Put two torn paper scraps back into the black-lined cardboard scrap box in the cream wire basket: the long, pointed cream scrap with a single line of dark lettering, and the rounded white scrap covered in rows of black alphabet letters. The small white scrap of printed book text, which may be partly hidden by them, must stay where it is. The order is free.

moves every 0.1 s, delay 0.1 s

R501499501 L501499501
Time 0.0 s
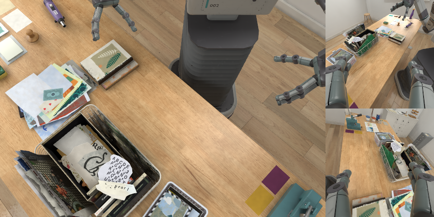C567 R457682401527558423419470450126t500425646i512574647m488574647e463721500 L584663344416554508516510598126t500575645i512426647m488426647e680692393

R503500492500502497500t500506500i500494500m500494500
R507502477499505493500t500512500i500489500m500489500
R510505461498509488500t500511500i500489500m500489500 L500499501
R513507449498513484500t500509499i500490499m500490499
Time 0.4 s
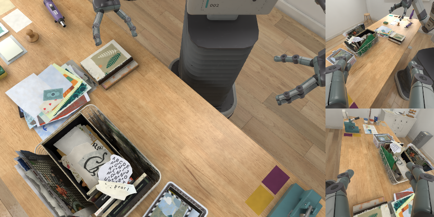C567 R459683391527554420413478456111t500435646i512564647m488564647e461722497 L584664344416554508516510598126t500575645i512426647m488426647e680692393

R515508444499515483500t500507500i500489500m500489500
R515507445500517483500t500506500i500489500m500489500
R514507448500518483500t500506500i500488500m500488500
R514507451500518483500t500506500i500489500m500489500
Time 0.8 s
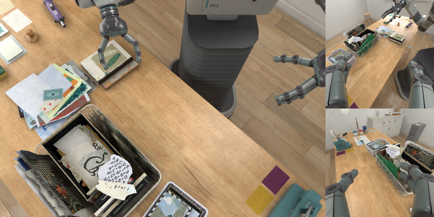C567 R465687367520548415402502478091t500443646i512551647m488551647e451720487 L584664343416554508516510598126t500575645i512426647m488426647e680692393

R513507453500519484500t500507500i500489500m500489500
R513507455501520484500t500508500i500488500m500488500
R512507457501521485500t500509500i500488500m500488500e482498453
R511506459501522485500t500509500i500488500m500488500e487499449
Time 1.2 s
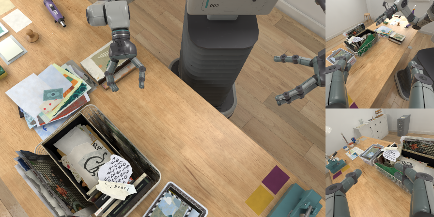C567 R470691347507547412403525506068t500452646i512537647m488537647e442718471 L584664343416554508516510598126t500575645i512426647m488426647e680692393

R511506461501522485500t500509500i500488500m500488500e491498446
R510506463501523485500t500509500i500488500m500488500e498500443
R510506464501524486500t500511500i500494500m500494500e507505440
R509506465501525486500t500512500i500494500m500494500e517509439
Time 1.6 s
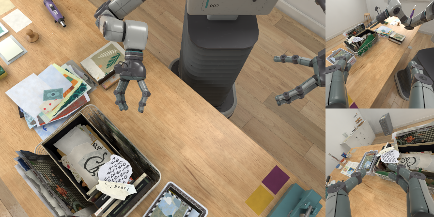C567 R473694330488549414418544537044t500463646i512524647m488524647e441719448 L584664343416554508516510598126t500575645i512426647m488426647e680692393

R510506467501525486500t500512500e517503442
R511506468501525486500t500502499e508488445
R511505468500525486500t500508498i500492498m500492498e492465446
R509506469499526486500t500504500i500499500m500499500e485450447
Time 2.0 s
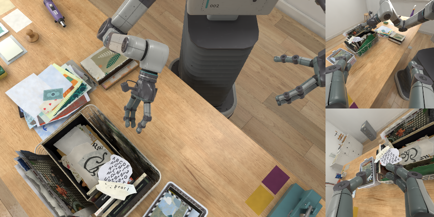C567 R477698316468555423448558562031t500472645i512520647m488520647e444714424 L584663343416554508516510598126t500575645i512426647m488426647e680692393

R506507471499526486500i500501500m500501500e492450449
R506508471498527486500t500501500i500501500m500501500e504458451
R507508471497526487500t500502500i500502500m500502500e515467455
R508508471497526487500e523474458
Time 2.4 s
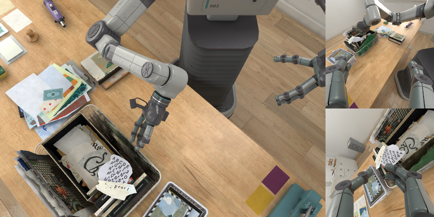C567 R479702303451560437488566574026t500477645i512520646m488520646e444695404 L584664343416554508516510598126t500575645i512426647m488426647e680692393

R507509471496527487500e528477460 L501498502
R507511471495527488500e532481462
R507512470494527489500e536482465
R507514469493527489500e538480467
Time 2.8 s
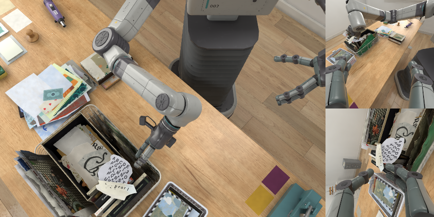C567 R481708290440566455528570566026t500478645i512521646m488521646e457687388 L584664343416554508516510598126t500575645i512426647m488426647e680692393

R506515470492527490500e540478470
R504519471491527491500e543478472
R502520476491524492500e542481477
R500522481492522493500e541484482
